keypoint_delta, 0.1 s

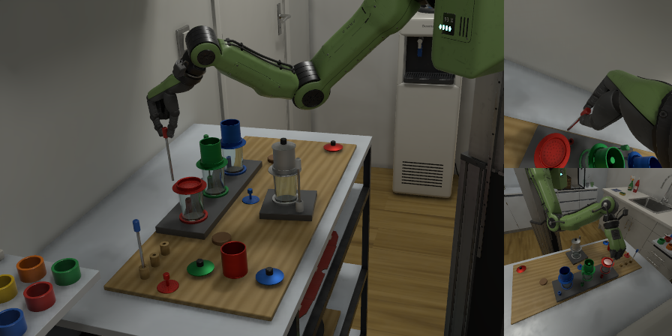R -228 473 1238, -5 99 -9, -86 0 52, 2, tips 15 34 125, 16 58 126, 7 43 69, -10 41 61. Base. Camera 709, -3 42 91, 100 6 0

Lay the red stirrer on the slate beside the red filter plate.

R520508517495500503504500501t501505499i501494498m500500501r500500500 B500500500
